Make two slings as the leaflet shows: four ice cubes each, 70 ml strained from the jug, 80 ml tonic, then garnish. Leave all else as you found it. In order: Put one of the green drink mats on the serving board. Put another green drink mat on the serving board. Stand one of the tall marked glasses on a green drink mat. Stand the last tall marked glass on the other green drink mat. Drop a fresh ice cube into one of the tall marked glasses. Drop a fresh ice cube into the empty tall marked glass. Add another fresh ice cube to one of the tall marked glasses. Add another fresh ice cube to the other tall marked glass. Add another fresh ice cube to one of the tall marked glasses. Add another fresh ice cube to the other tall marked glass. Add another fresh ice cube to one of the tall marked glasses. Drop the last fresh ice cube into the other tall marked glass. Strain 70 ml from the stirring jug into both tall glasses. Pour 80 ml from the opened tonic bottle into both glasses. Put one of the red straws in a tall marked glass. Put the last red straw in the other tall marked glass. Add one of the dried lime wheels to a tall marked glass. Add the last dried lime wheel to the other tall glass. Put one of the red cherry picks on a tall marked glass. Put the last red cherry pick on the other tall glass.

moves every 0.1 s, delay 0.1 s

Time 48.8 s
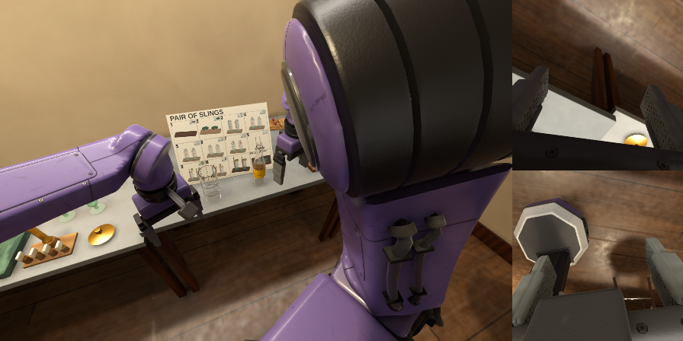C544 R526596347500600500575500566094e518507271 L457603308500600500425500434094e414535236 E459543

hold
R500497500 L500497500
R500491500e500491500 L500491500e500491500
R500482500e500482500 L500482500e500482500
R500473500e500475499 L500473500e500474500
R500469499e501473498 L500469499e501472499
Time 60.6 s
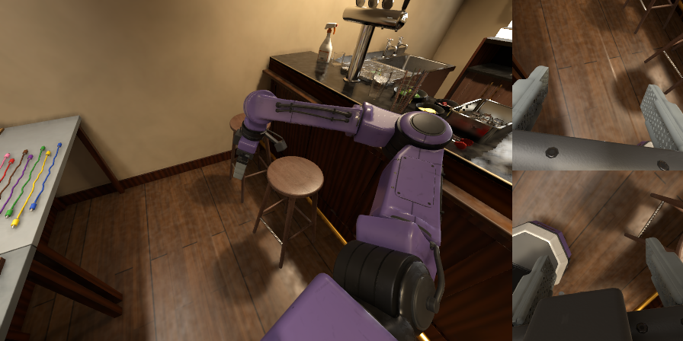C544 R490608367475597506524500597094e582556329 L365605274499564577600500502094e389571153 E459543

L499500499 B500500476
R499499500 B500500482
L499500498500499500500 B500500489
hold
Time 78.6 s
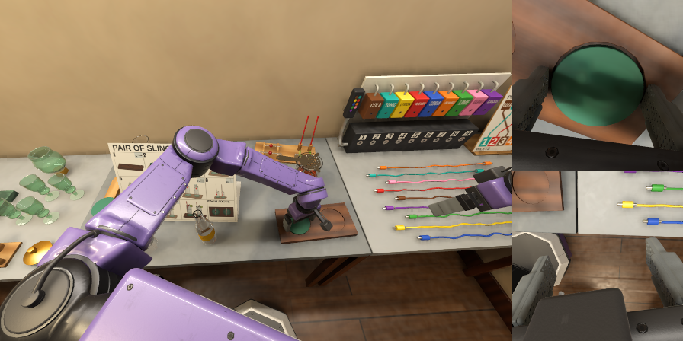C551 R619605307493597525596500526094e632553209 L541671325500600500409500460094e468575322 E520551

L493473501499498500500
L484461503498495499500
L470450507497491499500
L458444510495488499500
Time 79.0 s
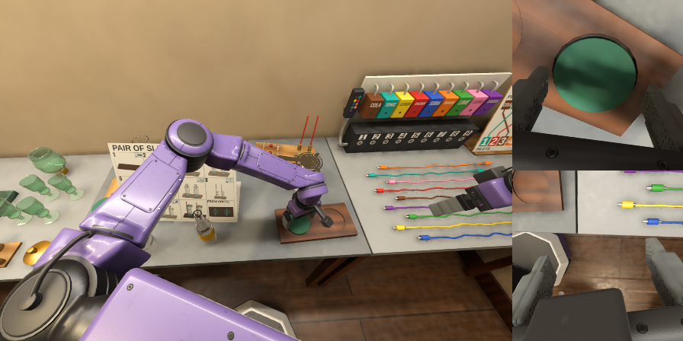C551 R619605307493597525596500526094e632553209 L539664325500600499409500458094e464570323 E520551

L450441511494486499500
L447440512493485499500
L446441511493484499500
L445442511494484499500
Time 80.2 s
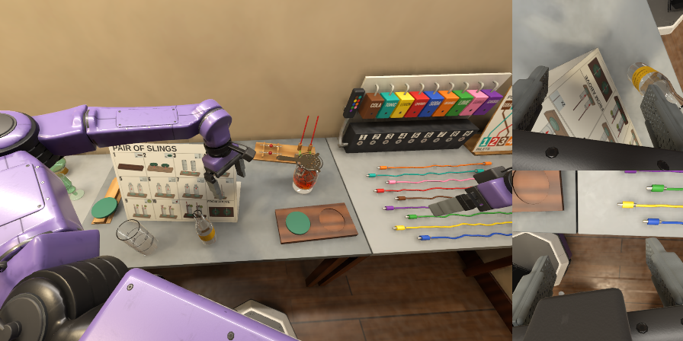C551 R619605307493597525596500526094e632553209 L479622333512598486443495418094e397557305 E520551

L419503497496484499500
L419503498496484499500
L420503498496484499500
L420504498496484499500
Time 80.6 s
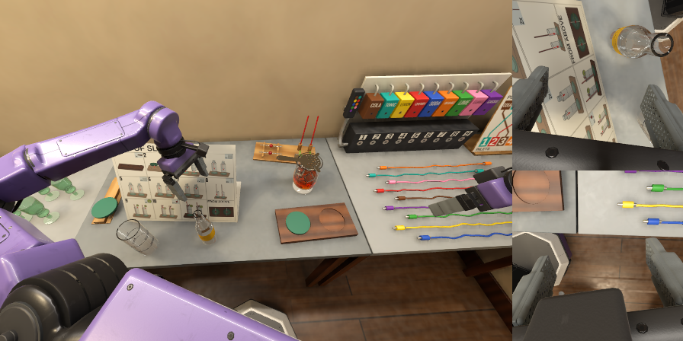C551 R619605307493597525596500526094e632553209 L448623332519597485461494408094e378576278 E520551

L419504498497484500500
L418504499498484500500
L418503499499484500500
L417503499500483500500
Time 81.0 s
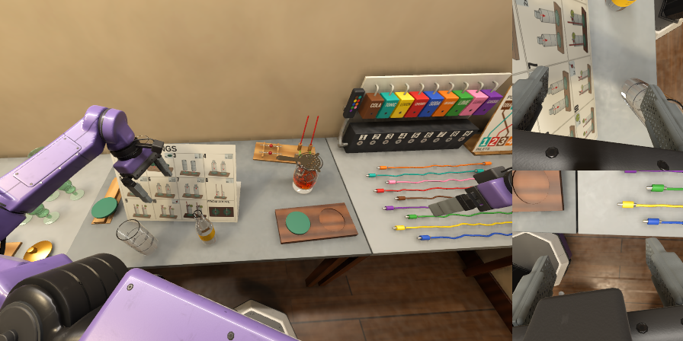C551 R619605307493597525596500526094e632553209 L421624332524596487479492403094e375586261 E520551

L417503499500483501500
L417503499501483501500
L417503500501484501500
L418503500501484500500
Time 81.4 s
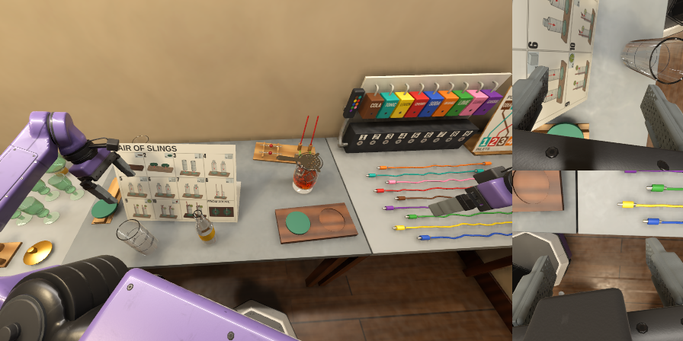C551 R619605307493597525596500526094e632553209 L396625332526596492496493400094e375587254 E520551

L420506501501484500500
L424511502501483501500
L434524505502483502500
L446537509502483502500
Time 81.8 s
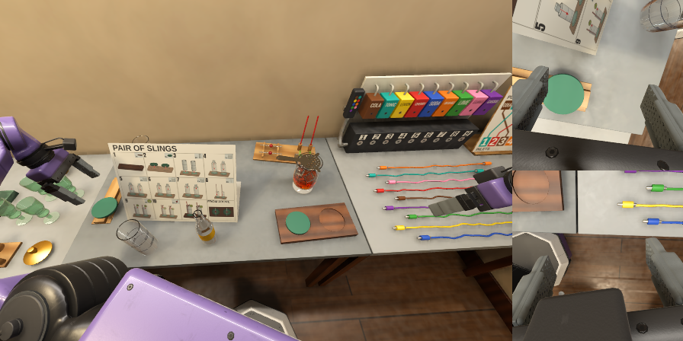C551 R619605307493597525596500526094e632553209 L367627332528596499517494402094e374586253 E520551

L461552513503484502500
L472559516503485503500
L482553514503488503500
L489539511503492503500
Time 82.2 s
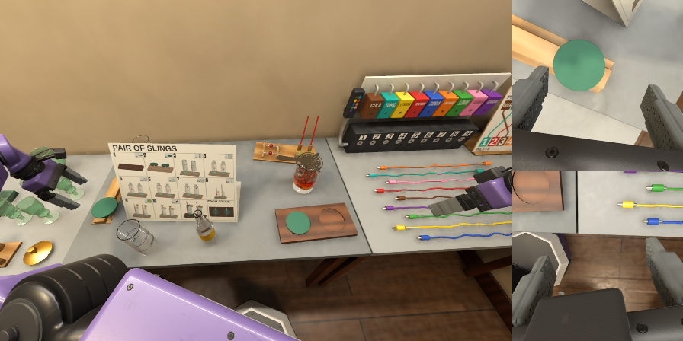C551 R619605307493597525596500526094e632553209 L354641336527596506533497406094e375589257 E520551

L494522506
hold
hold
hold
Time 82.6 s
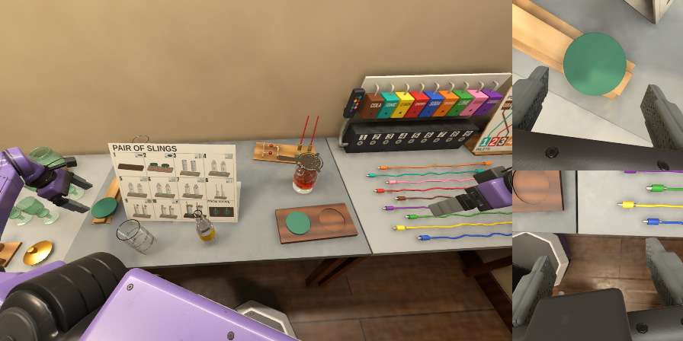C551 R619605307493597525596500526094e632553209 L351652339524597510540500408094e377593259 E520551

L500500500500499500500
hold
hold
hold
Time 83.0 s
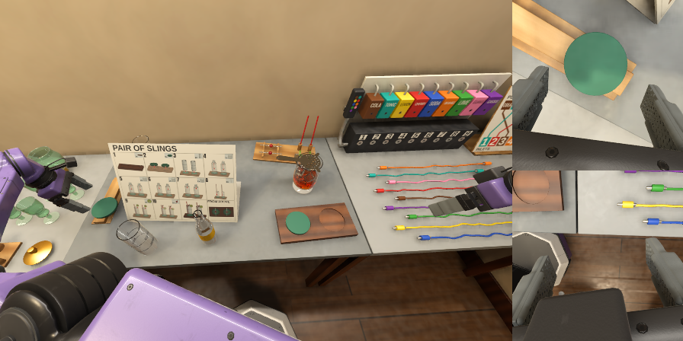C551 R619605307493597525596500526094e632553209 L351652339524597510540500409094e377593258 E520551

L501506500
L503513501
L507526503
L510536505
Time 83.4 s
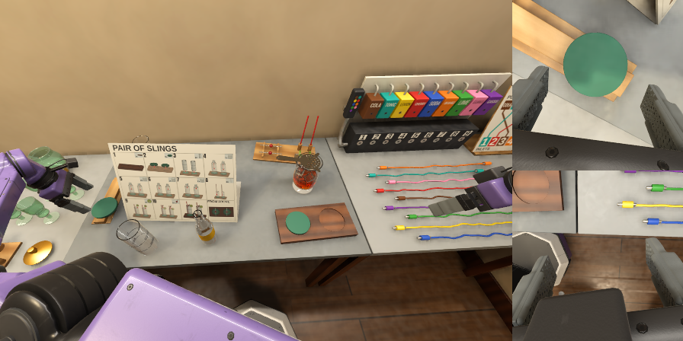C551 R619605307493597525596500526094e632553209 L352653339524597510541500409094e377594259 E520551

L511541505
L510538504
L507527503
L504517502
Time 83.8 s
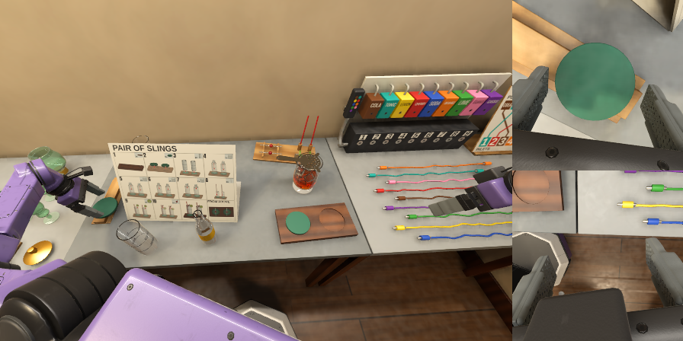C551 R619605307493597525596500526094e632553209 L355666340524597510541499409094e379598261 E520551

hold
hold
hold
L500500500500501500460
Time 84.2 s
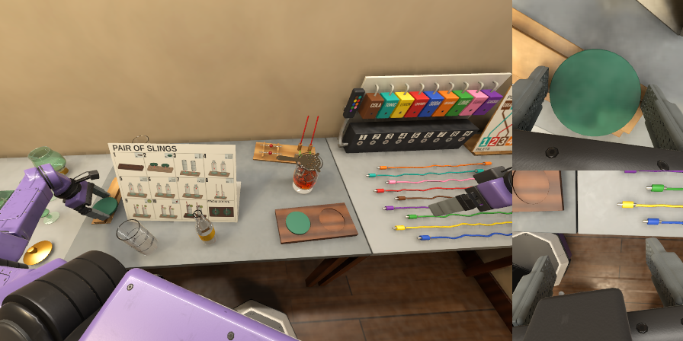C551 R619605307493597525596500526094e632553209 L356670341524597510541500409094e379600262 E520551

L500500500500501500460
L500500500500500500460
L500500500500500500490
L500500500500500500490
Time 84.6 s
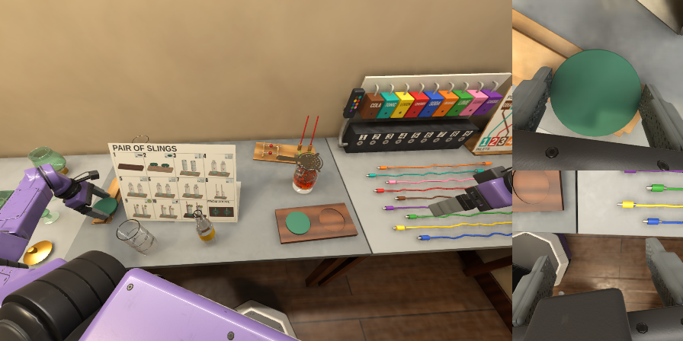C551 R619605307493597525596500526094e632553209 L356670341524597510540500408088e379599262 E520551

L500500500500500500490
hold
hold
hold
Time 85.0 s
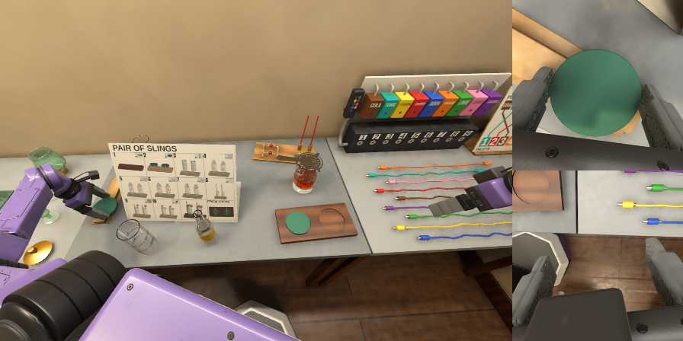C551 R619605307493597525596500526094e632553209 L356670341524597510540500408088e379600262 E520551

hold
L501495500
L502487499500501500500
L505470498500502500500
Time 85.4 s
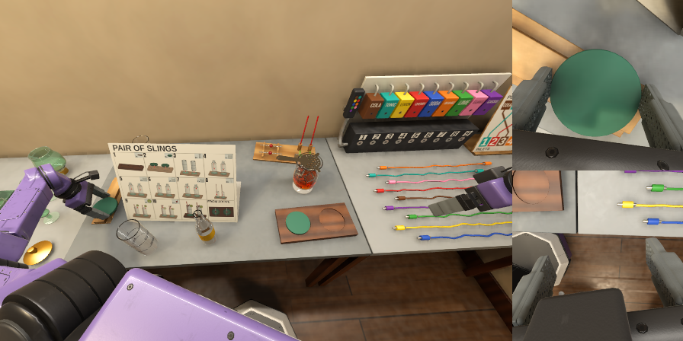C551 R619605307493597525596500526094e632553209 L356670341524597510540500408088e379599262 E520551

L510453497500503500500
L515437496500505500500
L519428494500506500500
L521424494500507500500e493480488
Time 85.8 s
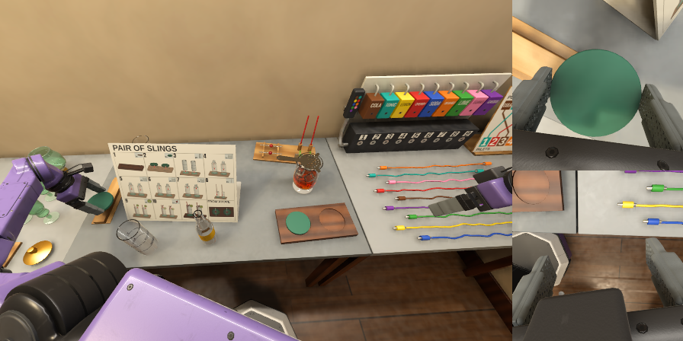C551 R619605307493597525596500526094e632553209 L359657340524597510538500407088e377595257 E520551

L522424494499507500500e495482492
L528431494499507499500e496485495
L536440495499507499500e497487496
L549456496499507499500
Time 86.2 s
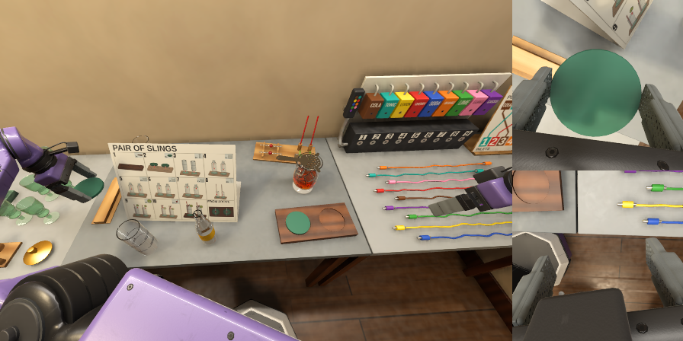C551 R619605307493597525596500526094e632553209 L366631338524597509530501405088e375589253 E520551

L560470496499507500500
L570483497499507500500
L577491497500507499500
L580496498500507499500
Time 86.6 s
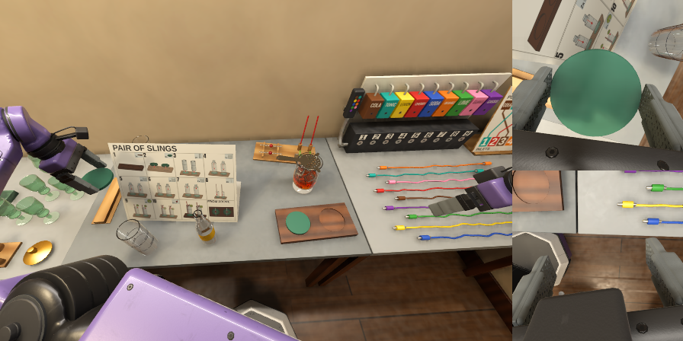C551 R619605307493597525596500526094e632553209 L385619337524597506523500403088e375587253 E520551

L581497497500507499500
L582497497500507499500
L582497497500506499500
L582497497500506499500
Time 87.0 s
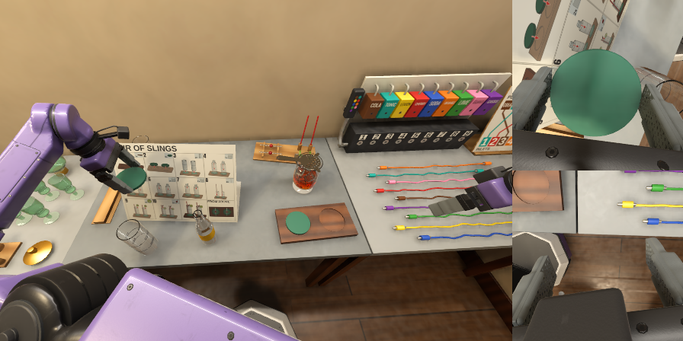C551 R619605307493597525596500526094e632553209 L412618336525597504515500401088e375589257 E520551

L581497498500507499500
L581497498501507499500
L581497497501507499500
L581497497501506499500
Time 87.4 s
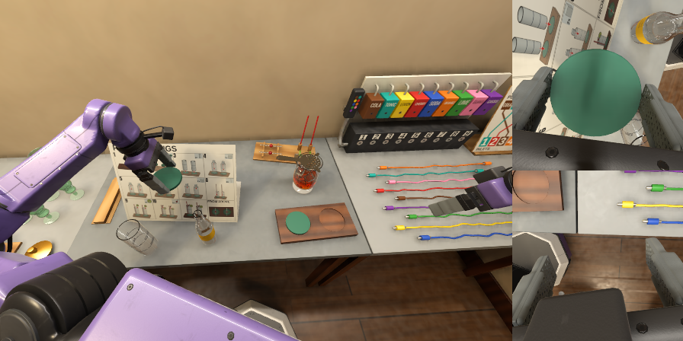C551 R619605307493597525596500526094e632553209 L440617336525597501507500400088e376584270 E520551

L581497497500506498500
L581497497500506498500
L581497498500506498500
L581497497500506499500
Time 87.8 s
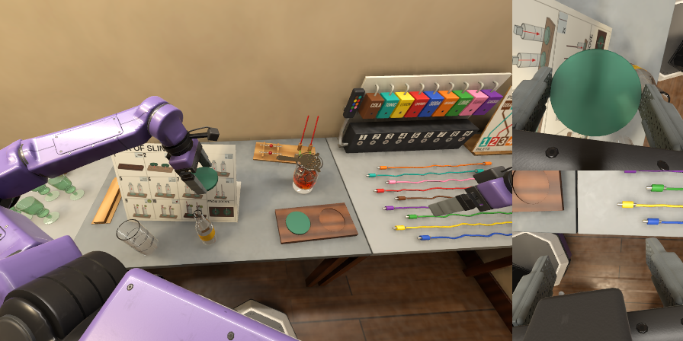C551 R619605307493597525596500526094e632553209 L467616335525597500499500400088e383564289 E520551

L582497497500507498500
L583497497500507498500
L583497497501507498500
L582497497501507498500
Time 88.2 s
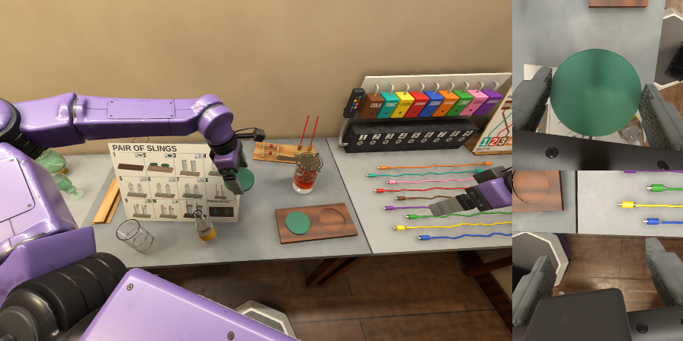C551 R619605307493597525596500526094e632553209 L494616334524597497491500400088e404547307 E520551

L582497497501507498500
L582497498500506499500
L582498498500506499500
L578503498500506499500
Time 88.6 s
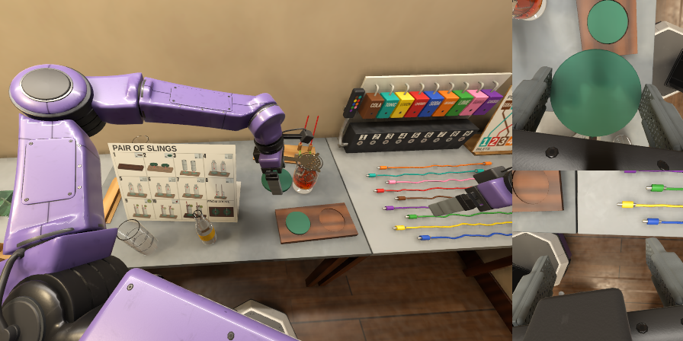C551 R619605307493597525596500526094e632553209 L522615333524597495483500401088e429542317 E520551

L573511497501507498500
L564526496501507498500
L555541496501507498500
L547555496501506499500
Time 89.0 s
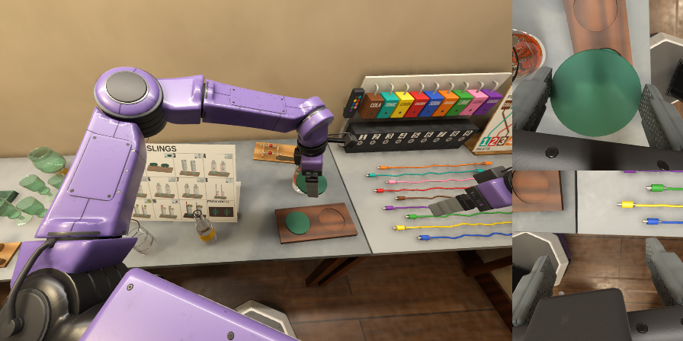C551 R619605307493597525596500526094e632553209 L547618333524597493475499403088e453546321 E520551

L541564496501506499500
L538567496501506499500
L534564497501506499500
L527551497501505499500
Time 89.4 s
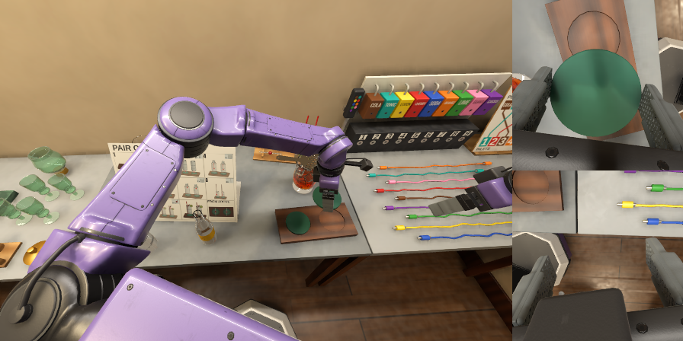C551 R619605307493597525596500526094e632553209 L562639331524597491468499405088e471560320 E520551

L519536498
L510519500
L504508501
hold
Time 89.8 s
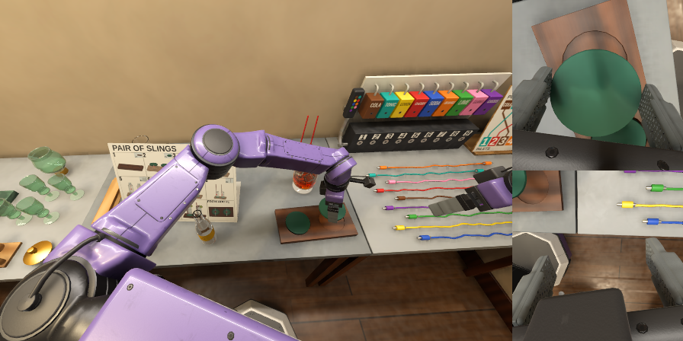C551 R619605307493597525596500526094e632553209 L570653330524597490464500407088e480571317 E520551

hold
hold
L503502499
L506505497
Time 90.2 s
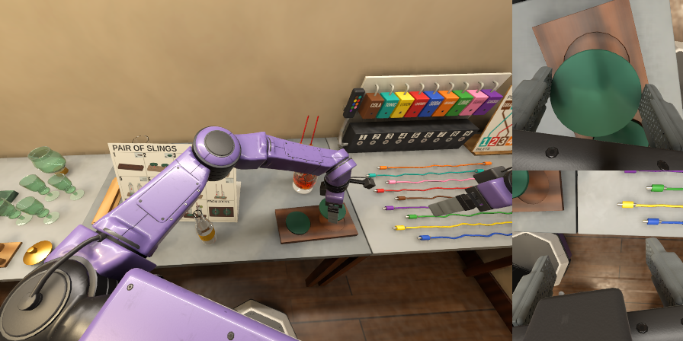C551 R619605307493597525596500526094e632553209 L570654330524597491464500407088e480571317 E520551

L509513495500501500500
L510521495
L508529496
L505533498
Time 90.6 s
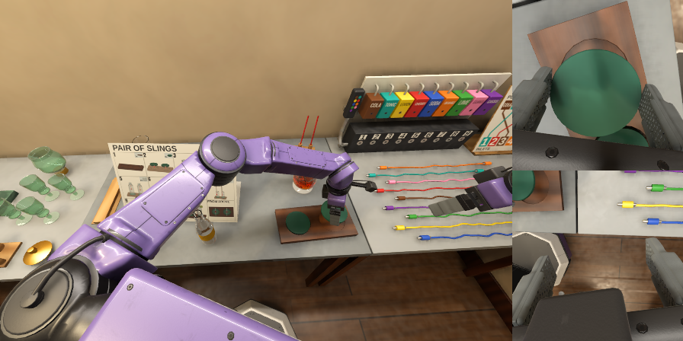C551 R619605307493597525596500526094e632553209 L573659329524597490463500407088e485576314 E520551

L502531499
L500526500
L500517500
L500510500500500500510
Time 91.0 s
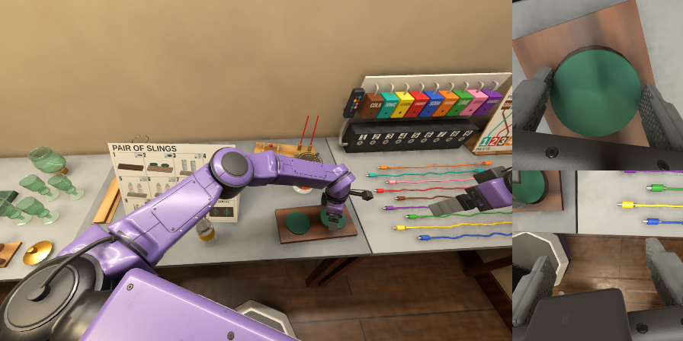C551 R619605307493597525596500526094e632553209 L574668328524597490463500407088e487582312 E520551

L500504500
hold
hold
hold
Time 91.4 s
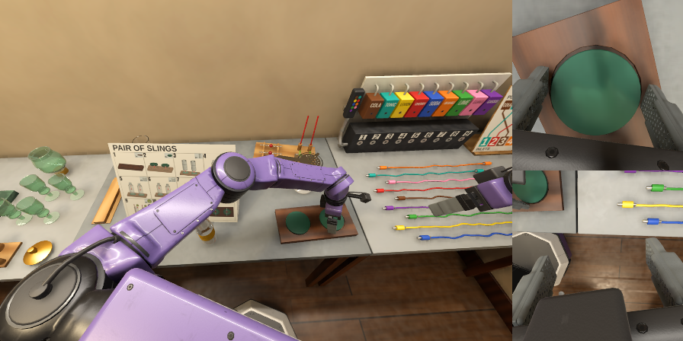C551 R619605307493597525596500526094e632553210 L574671329524597491463500407094e487584311 E520551

hold
L500496500
L498489500
L493474501500499501500
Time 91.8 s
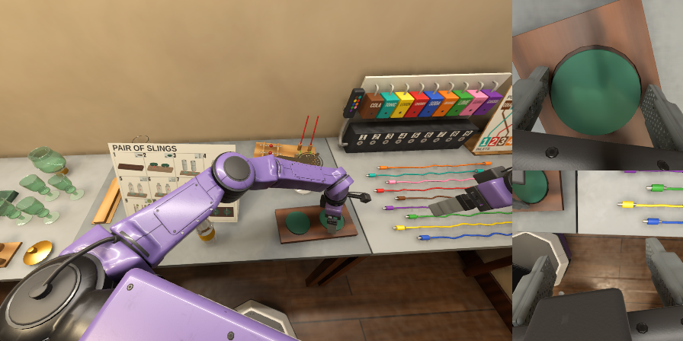C551 R619605307493597525596500526094e632553209 L574670328524597491463500407094e487584311 E520551

L485460503500499502500
L473448507501498504500
L462441509501498506500
L454437511502497507500e462443515
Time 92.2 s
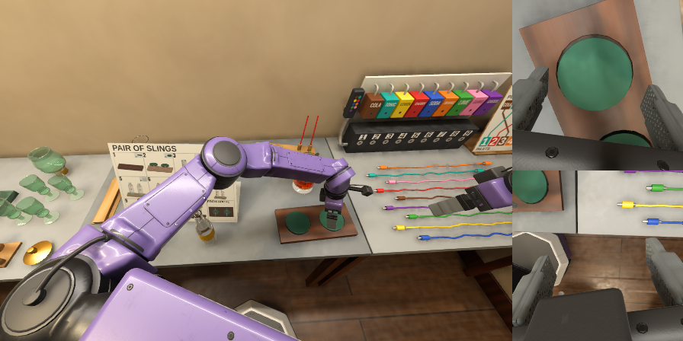C551 R619605307493597525596500526094e632553209 L570659329522597491464500407094e482574316 E520551

L451435512502498507500
L450435512502498508500
L450435512502498508500
L450435512502497508500
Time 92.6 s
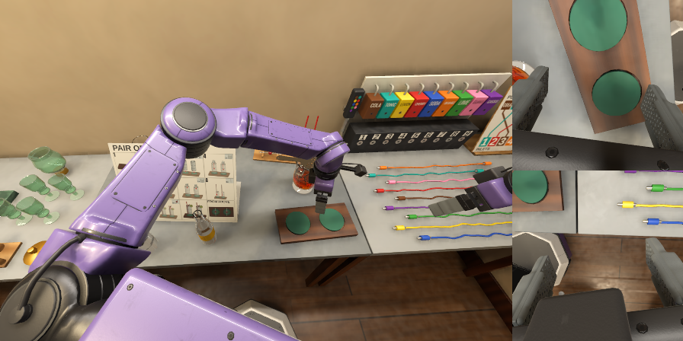C551 R619605307493597525596500526094e632553209 L554638333515599495467500406094e468556320 E520551

L450436512502497508500
L448440513501497508500
L446446515501498508500
L441457520501498508500
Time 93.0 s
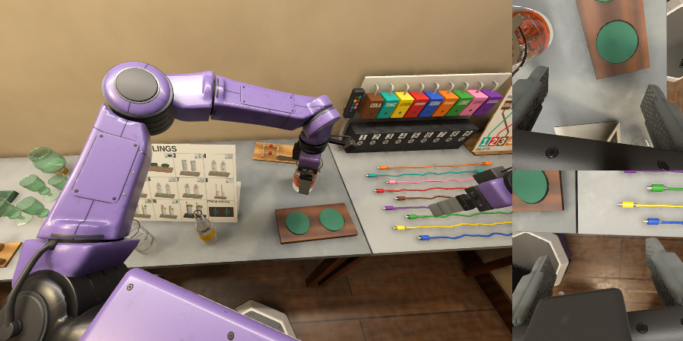C551 R619605307493597525596500526094e632553209 L535614338506600498470500405094e451538318 E520551

L436469525502498509500
L430482530502497509500
L426491533501497509500
L424496534501497508500e461493489
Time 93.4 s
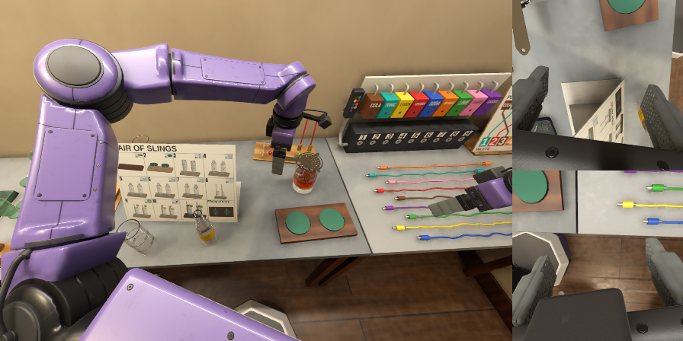C551 R619605307493597525596500526094e632553210 L516604345499600501472500404094e440533315 E520551

L423498534501497508500
L423498534502497508500
L423498534502497509500
L424497535502498509500
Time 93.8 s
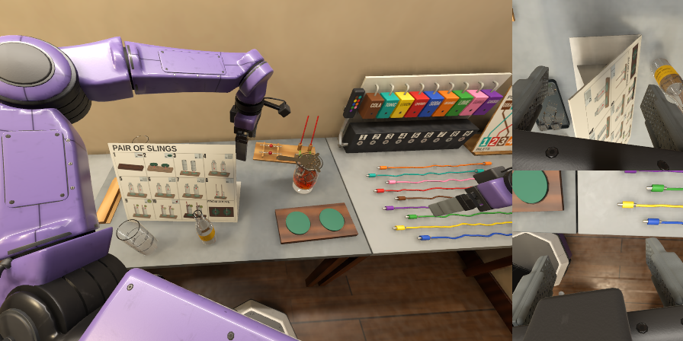C551 R619605307493597525596500526094e632553209 L491603356490599502476499403094e427532311 E520551

L424497535501498508500
L424497535501498508500
L423498535501497508500
L423498535502497509500
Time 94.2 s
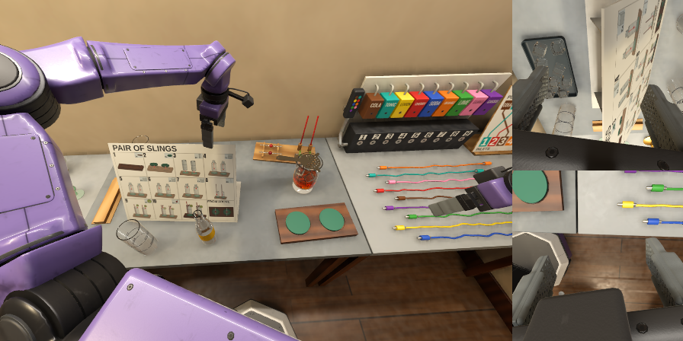C551 R619605307493597525596500526094e632553209 L465602368482598503478499402094e418532308 E520551

L423498534502497509500
L423497534502497509500
L423497535502497508500
L423498535502498508500
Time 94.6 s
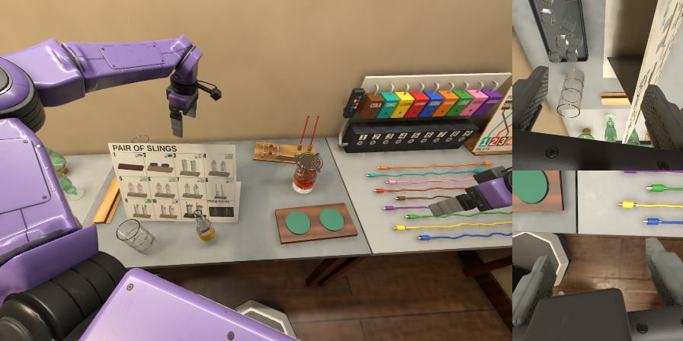C551 R619605307493597525596500526094e632553209 L436601381471596504482499402094e412535306 E520551

L425500534502498508500
L429508530502498509500
L435520526502497509500
L444537520502497508500
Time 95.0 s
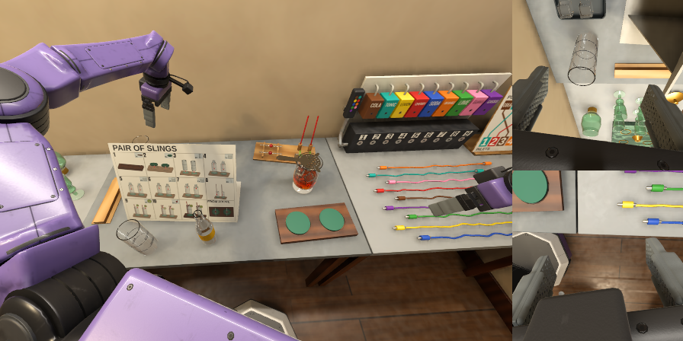C551 R619605307493597525596500526094e632553209 L414601391464593505484499401094e412538308 E520551

L452551515502498508500
L458560510502498508500
L464561507502498508500
L472551504501498506500
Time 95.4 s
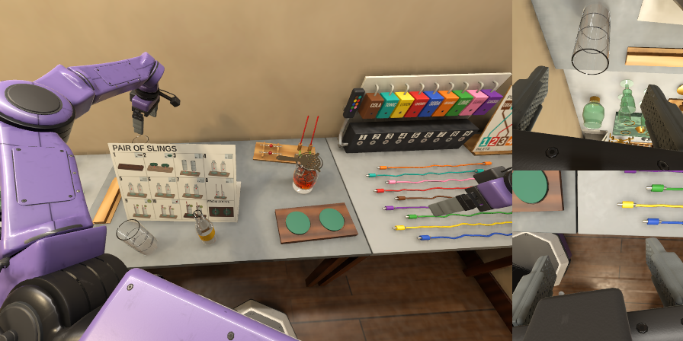C551 R619605307493597525596500526094e632553209 L397616397456590505488499401094e412548313 E520551

L481537503501499504500
L490520502
hold
L499502500
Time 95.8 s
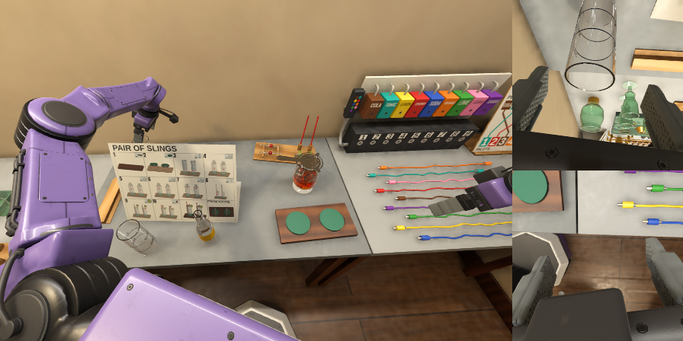C551 R619605307493597525596500526094e632553209 L390631398451587504490499401094e413556316 E520551

hold
hold
hold
L496504501500500501500
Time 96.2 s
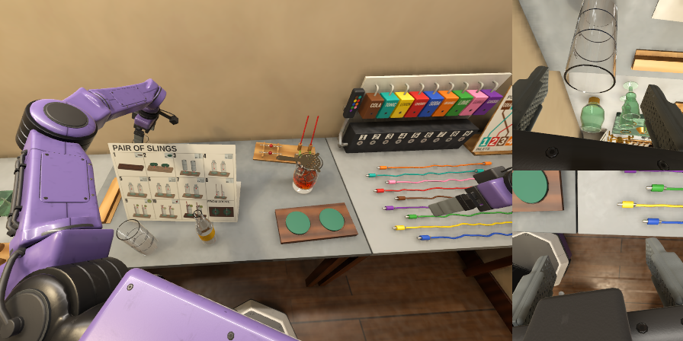C551 R619605307493597525596500526094e632553209 L389631398451587505489500401094e413556316 E520551

L492508502
L485517505
L480525507
L478529507
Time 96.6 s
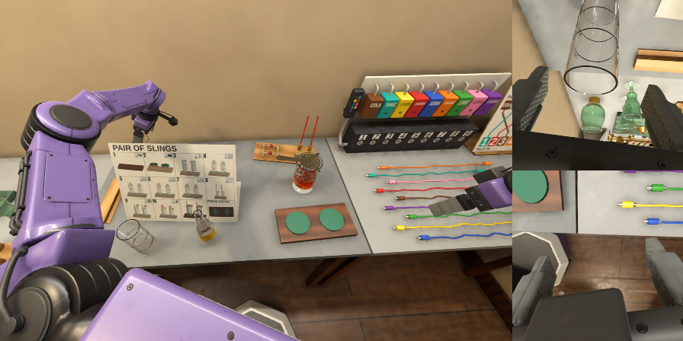C551 R619605307493597525596500526094e632553210 L387634399450587505490500401094e414559317 E520551

L480528505
L486520503
L492512501501501500500
L496505500
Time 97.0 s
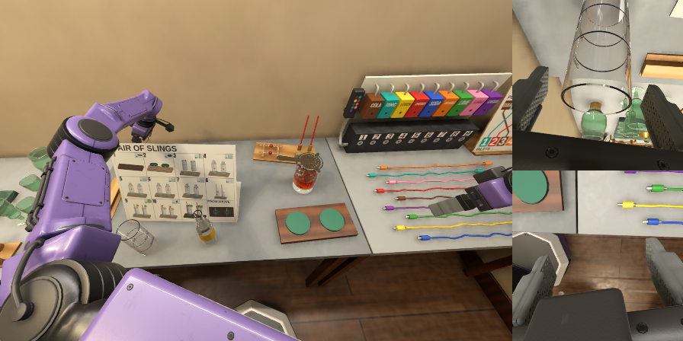C551 R619605307493597525596500526094e632553209 L380643401450587504490499401094e416568319 E520551

hold
hold
L500501500500500500460
L500500500500500500460
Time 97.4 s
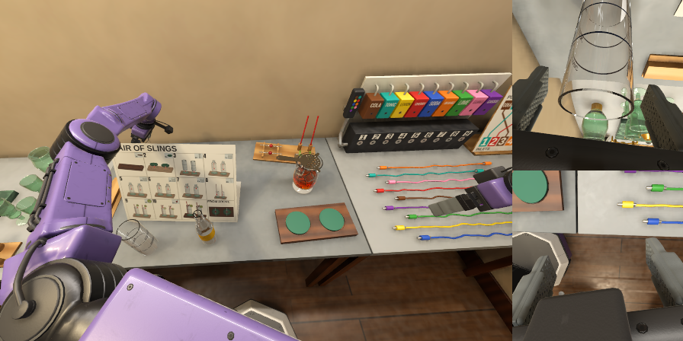C551 R619605307493597525596500526094e632553209 L379644401450587506489500401094e416569319 E520551

L500500500500500500460
L500500500500500500460
L500500500500500500490
L500500500500500500490
